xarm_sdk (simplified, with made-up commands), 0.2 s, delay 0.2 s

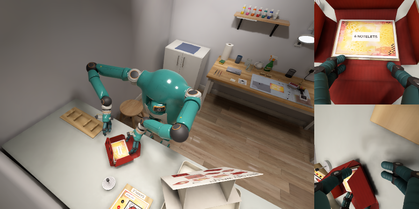R 439 -226 56, 47 27 -84, -72 -43 -54, 59, tips 0 -39 137, 12 37 138, -12 38 138. L 421 -39 20, 47 -28 -84, -58 -81 -6, 90, tips 0 53 145, 12 -54 146, -12 -54 146. Base. Camera 857 366 981, -66 -32 -68, -50 86 7
right.set_servo_cartesian([439.2, -226.4, 55.7, -147.2, -0.1, -59.6])
right.set_gripper_position(399)
right.move_thumb(0.0, -38.8, 136.7)
right.move_index(11.5, 37.4, 137.9)
right.move_middle(-11.5, 37.8, 138.4)
left.set_servo_cartesian([421.1, -39.0, 19.8, -176.1, -32.8, -37.9])
left.set_gripper_position(605)
left.move_thumb(0.0, 53.1, 144.9)
left.move_index(11.5, -53.6, 146.3)
left.move_middle(-11.5, -53.9, 145.7)
base.move(0.0, 0.0, 0.0)

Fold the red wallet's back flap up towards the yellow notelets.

right.set_servo_cartesian([440.3, -226.8, 55.5, -147.2, -0.1, -59.6])
right.set_gripper_position(403)
right.move_thumb(0.0, -38.5, 137.0)
right.move_index(11.5, 37.7, 138.0)
right.move_middle(-11.5, 38.1, 138.4)
left.set_servo_cartesian([424.8, -41.8, 12.8, -175.3, -32.6, -37.3])
left.set_gripper_position(573)
left.move_thumb(0.0, 52.2, 145.9)
left.move_index(11.5, -51.8, 146.8)
left.move_middle(-11.5, -48.2, 147.0)
